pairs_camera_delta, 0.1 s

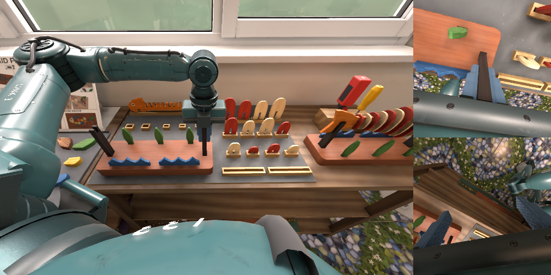R 459 108 158, 0 70 71, -68 52 -52, 110. L -7 0 470, 0 71 70, 100 -1 1, 14. Base. Head 22 45. Camera 1174, 0 -71 -71

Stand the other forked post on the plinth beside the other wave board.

R: position x=+0 y=+0 z=+0 | L: position x=+0 y=+2 z=+1 rotation rx=+0.0 ry=+0.0 rz=+0.1 grip=-14 | base forward=+0 left=+0 turn_left=+0.0
